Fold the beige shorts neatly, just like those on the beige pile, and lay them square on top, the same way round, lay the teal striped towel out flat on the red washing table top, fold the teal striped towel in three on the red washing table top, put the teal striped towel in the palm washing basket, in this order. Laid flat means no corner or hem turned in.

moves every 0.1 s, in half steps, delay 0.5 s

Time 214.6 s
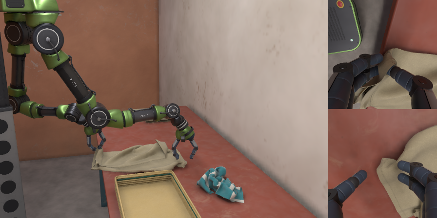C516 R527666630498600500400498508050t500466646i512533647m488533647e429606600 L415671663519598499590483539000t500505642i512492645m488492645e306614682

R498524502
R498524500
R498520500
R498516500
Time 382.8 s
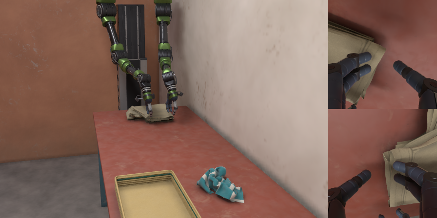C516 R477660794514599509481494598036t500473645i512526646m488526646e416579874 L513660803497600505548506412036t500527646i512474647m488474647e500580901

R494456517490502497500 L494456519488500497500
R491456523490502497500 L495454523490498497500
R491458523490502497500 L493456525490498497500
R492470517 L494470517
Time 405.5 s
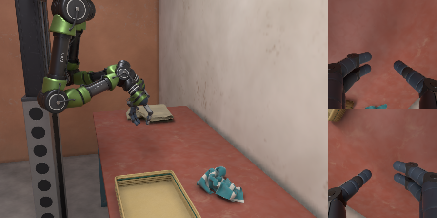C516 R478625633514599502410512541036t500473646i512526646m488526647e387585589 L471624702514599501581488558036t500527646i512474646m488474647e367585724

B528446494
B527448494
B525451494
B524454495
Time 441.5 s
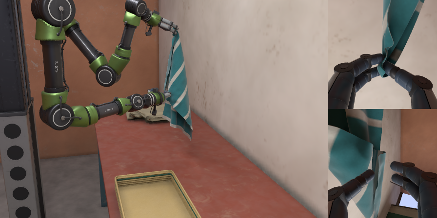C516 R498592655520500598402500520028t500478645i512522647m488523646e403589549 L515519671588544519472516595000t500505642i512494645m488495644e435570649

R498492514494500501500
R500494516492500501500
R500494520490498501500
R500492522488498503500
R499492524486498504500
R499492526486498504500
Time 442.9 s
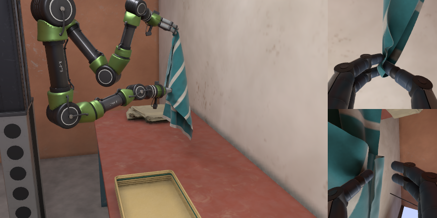C516 R499590664518515597402500518029t500476646i512523647m488523646e408589554 L515519671588544519472516595000t500505642i512494645m488495644e435570649

R500500518
R500500516496500500500
hold
hold
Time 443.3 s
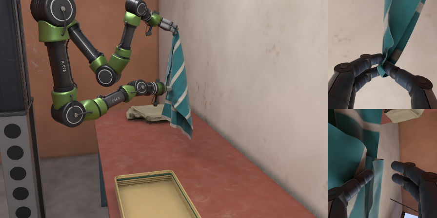C516 R499590669518521596402500518029t500476646i512523647m488523646e412589557 L515519671588544519472516595000t500505642i512494645m488495644e435570649

hold
hold
hold
hold
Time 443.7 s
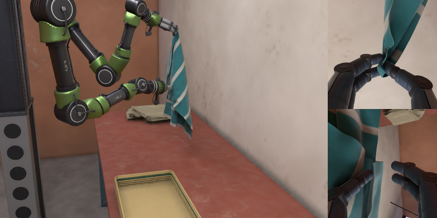C516 R500591673517524596402500518029t500476646i512523647m488523646e414588560 L515519671588544519472516594000t500505642i512494645m488495644e435570649

hold
hold
hold
hold
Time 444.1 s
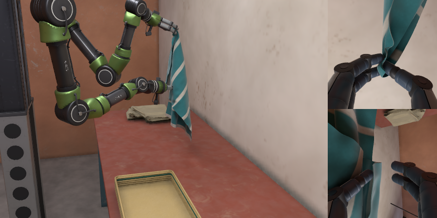C516 R500591673517524596402500518029t500476646i512523647m488523646e414588560 L515519671588544519472516595000t500505642i512494645m488495644e435570649

hold
hold
hold
hold
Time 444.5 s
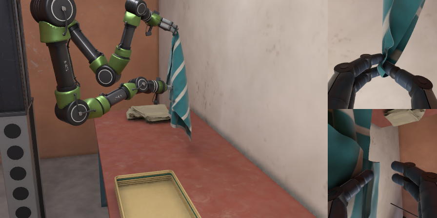C516 R500591673517524596402500518029t500476646i512523647m488523646e414588560 L515519671588544519472516595000t500505642i512494645m488495644e435570649

hold
hold
hold
hold
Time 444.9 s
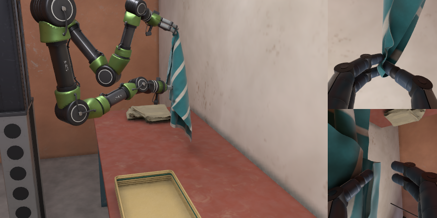C516 R500591673517524596402500518029t500476646i512523647m488523646e414588560 L515519671588544519472516595000t500505642i512494645m488495644e435570649

hold
hold
hold
hold
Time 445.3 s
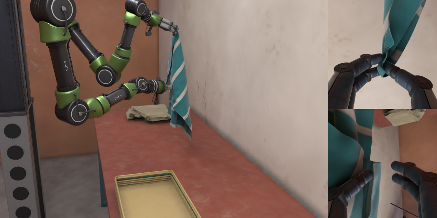C516 R500591673517524596402500518029t500476646i512523647m488523646e414588560 L515519671588544519472516595000t500505642i512494645m488495644e435570649

hold
hold
hold
hold
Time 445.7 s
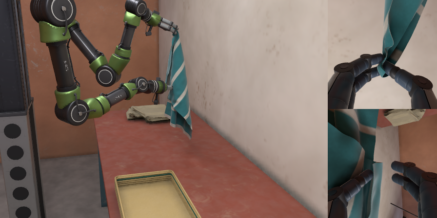C516 R500591673517524596402500518029t500476646i512523647m488523646e414588560 L515519671588544519472516595000t500505642i512494645m488495644e435570649

hold
hold
hold
hold
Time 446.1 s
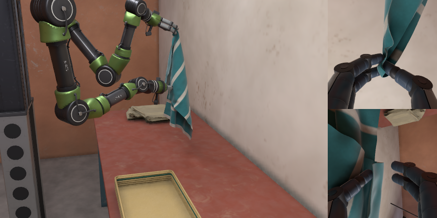C516 R500591673517524596402500518029t500476646i512523647m488523646e414588560 L515519671588544519472516595000t500505642i512494645m488495644e435570649

hold
hold
hold
hold
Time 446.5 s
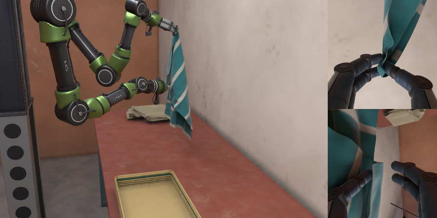C516 R500591673517524596402500518029t500476646i512523647m488523646e414588560 L515519671588544519472516595000t500505642i512494645m488495644e435570649

hold
hold
hold
hold
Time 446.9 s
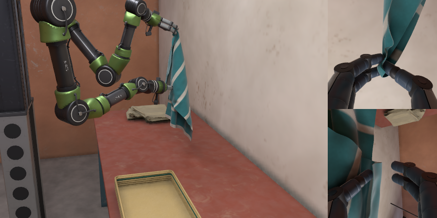C516 R500591673517524596402500518029t500476646i512523647m488523646e414588560 L515519671588544519472516595000t500505642i512494645m488495644e435570649

hold
R498498500t500501500i500498500m500498500
R500498502t500505499i500496499
R502498502t500503500i500497500m500497500
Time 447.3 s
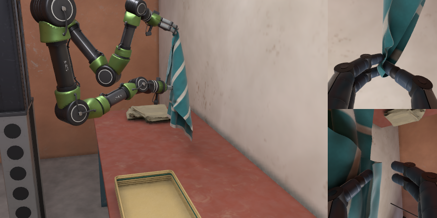C516 R500591673517524596402500518029t500476646i512523647m488523646e414588560 L515519671588544519472516595000t500505642i512494645m488495644e435570649

R502500502t500505498i500496499m500497499
R502500502t500511496i500491497m500491497
Rt500503500i500496500m500496500
R502498502
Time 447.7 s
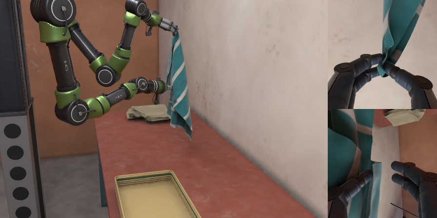C516 R500591673517524596402500518028t500477646i512522647m488522646e414588560 L515519671588544519472516595000t500505642i512494645m488495644e435570649

Rt500498501i500501501m500501501
R502498502t500508497i500494498m500494498
R502500502t500503501i500496501m500496501
R502500502i500497501m500497501
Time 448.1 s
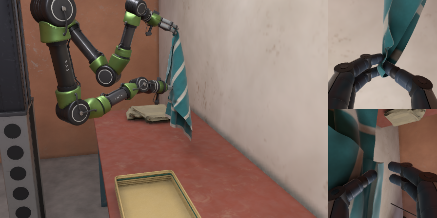C516 R501591673517524596402500518012t500486643i512515645m488515645e415588561 L515519671588544519472516595000t500505642i512494645m488495644e435570649

Rt500497502i500502501m500501501
R500500500t500504499i500496499m500496499
Rt500502500i500498500m500497500
Rt500505498i500496499m500496499
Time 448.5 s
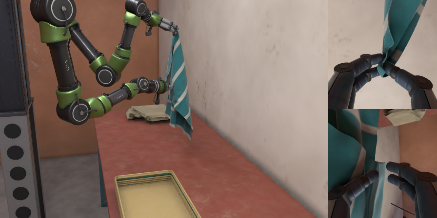C516 R501591674517524596402500518007t500489643i512512645m488513645e415588561 L515519671588544519472516595000t500505642i512494645m488495644e435570649

Rt500511496i500491497m500492497
Rt500501500i500498500m500499500
Rt500506498i500495498m500495498
Rt500513493i500489495m500489495
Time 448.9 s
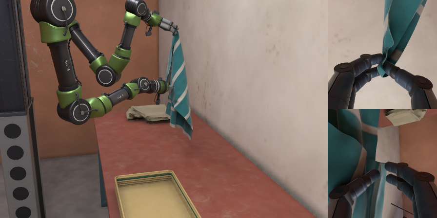C516 R502591674517524596402500518006t500488645i512511646m488512646e416588561 L515519671588544519472516595000t500505642i512494645m488495644e435570649

Rt500518490i500485493m500485493
hold
hold
hold
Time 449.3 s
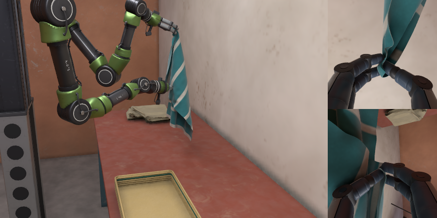C516 R502591674517524596402500518000t500493643i512507646m488508645e416588562 L515519671588544519472516595000t500505642i512494645m488495644e435570649

hold
hold
hold
hold
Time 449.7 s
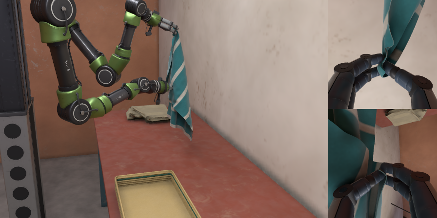C516 R502591674517524596402500518000t500495642i512506645m488505644e416588562 L515519671588544519472516595000t500505642i512494645m488495644e435570649

hold
hold
hold
hold
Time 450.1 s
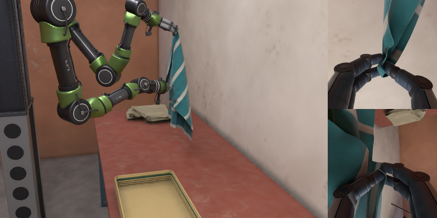C516 R502591674517524596402500518000t500495642i512506645m488505644e416588562 L515519671588544519472516595000t500505642i512494645m488495644e435570649

hold
hold
hold
hold
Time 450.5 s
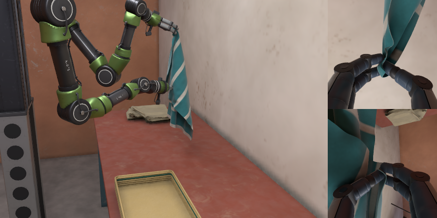C516 R502591674517524596402500518000t500495642i512506645m488505644e416588562 L515519671588544519472516595000t500505642i512494645m488495644e435570649

hold
hold
hold
hold
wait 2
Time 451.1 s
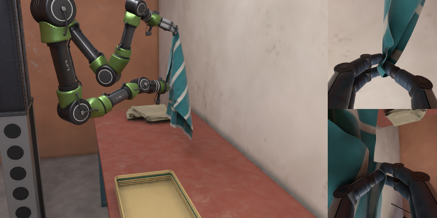C516 R502591674517524596402500518000t500495642i512506645m488505644e416588562 L515519671588544519472516595000t500505642i512494645m488495644e435570649

hold
hold
hold
hold
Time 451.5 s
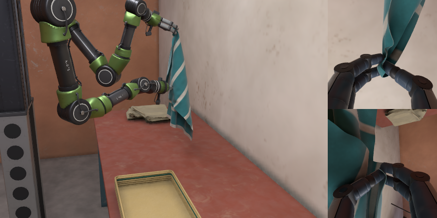C516 R502591674517524596402500518000t500495642i512506645m488505644e416588562 L515519671588544519472516595000t500505642i512494645m488495644e435570649

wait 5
R498498496498500498500 L498500502
R497498492496500496500 L499502506500498498500
R496500486494500497500 L499504510
R496500484491500495500 L499504512
R496498482489500495500 L500504514
R496498480489500495500 L500506516498498500500
R497496476489498495500 L500506518498498498500
R497496472487498493500 L500506518
R499494470487500493500 L500506520498498498500
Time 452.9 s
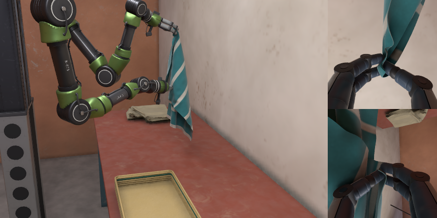C516 R502591673518526595402502518000t500495642i512506645m488505644e415588561 L515520672588544519471517594000t500505642i512494645m488495644e435570650

R498492468487500493500 L502506520
R498490464485500492500 L502508522
R499486460485498492500 L502508522498498498500
R503482455485498492500 L501508524
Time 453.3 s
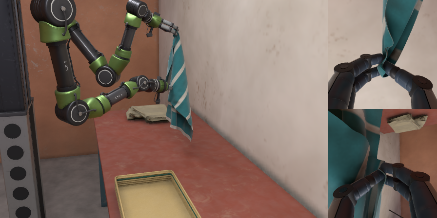C516 R502591669518532593402506517000t500495642i512505645m488505644e414588560 L516521675588544520470518594000t500505642i512494645m488495644e434571652

R505478453485498492500 L501508524498498498500
R509474451483500492500 L503510526
R511470451483500492500 L503510526498498498500
R516464448483500492500 L503510526
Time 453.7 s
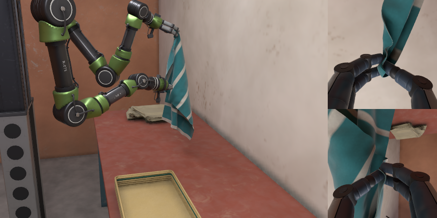C516 R502590664519538590402512516000t500495642i512505645m488505644e412589557 L516523679588543520470519593000t500505642i512494645m488495644e433572654

R518458448483498490500 L503510526498498498500
R522452449483498490500 L503510526498498498500
R527448451483498490500 L501510528
R531444454481500492500 L501510528498498498500
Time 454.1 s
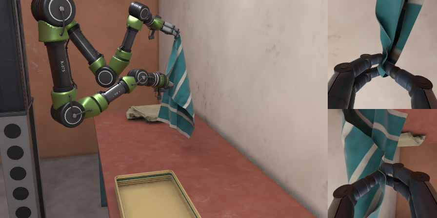C516 R503586654521547585403519514000t500495642i512505645m488505644e411589556 L517525684588543520469520593000t500505642i512494645m488495644e432573658

R535440458481500492500 L503510528
R538436463483500492500 L503510526498498498500
R541434469483498490500 L503510526498498498500
R541432475483498490500 L501510526498496498500
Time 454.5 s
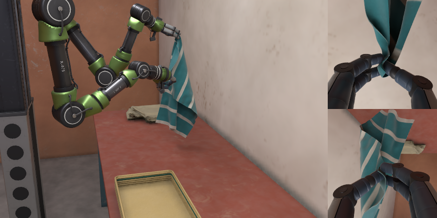C516 R507579645524555580404526511000t500495642i512505645m488505644e413589557 L518527689588542521468522592000t500505642i512494645m488495644e431574660

R542432481483500490500 L503510526
R543434487483500492500 L503508526498498498500
R543438493483500492500 L503508526
R542440499483500492500 L501508524498498498500
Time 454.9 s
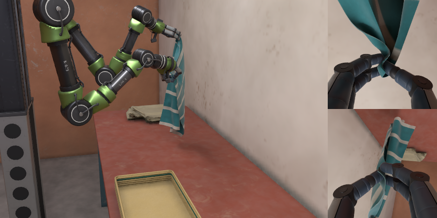C516 R514569637526562574405532507000t500495642i512505645m488505644e422587561 L519529694588542521467523592000t500505642i512494645m488495644e429574663

R541442503483500492500 L501508524
R539446508485500492500 L501508524498498498500
R535450510485500492500 L502508522
R533454510487500493500 L502508520
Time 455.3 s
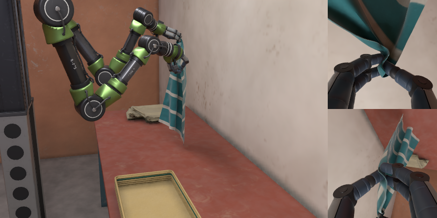C516 R521559634529567568407537503000t500495642i512505645m488505644e432585566 L520531698588541522466525591000t500505642i512494645m488495644e429575664

R530458513487498493500 L500506518498498500500
R528462513489498493500 L500506516
R524466513489500493500 L500504516500498498500
R521470512489500493500 L502504516500498498500
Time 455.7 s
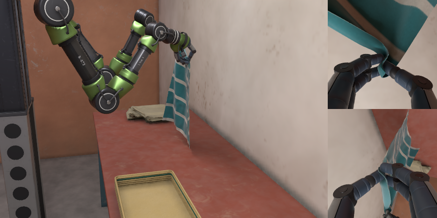C516 R531547635533573560409542498000t500495642i512505645m488506644e446578574 L521533703588541522465526590000t500505642i512494645m488495644e428575667

R517474512491500495500 L500504514i500513494
R515476510491500495500 L499504512
R511480511494500497500 L499502510
R507488505
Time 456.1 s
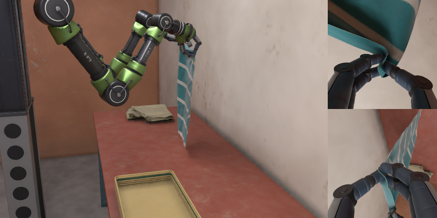C516 R536541637535576555411545494000t500495642i512505645m488506645e452573578 L522534706588541522465527589000t500505642i512494645m488495644e427575668

hold
hold
L496498498
hold
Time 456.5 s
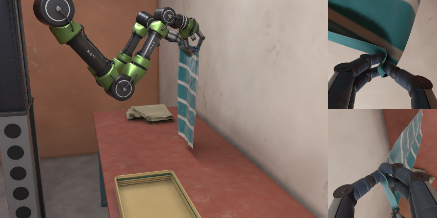C516 R540536640538578550413548491000t500495642i512505645m488506645e458568583 L523535709588541523464528589000t500505642i512493645m488495644e427575669

R498498496
hold
hold
hold
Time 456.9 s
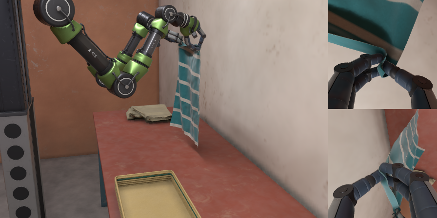C516 R541535641538578549413548491000t500495642i512505645m488506645e458567584 L523535710588541523464528589000t500505642i512493645m488495644e427575670

hold
hold
hold
hold
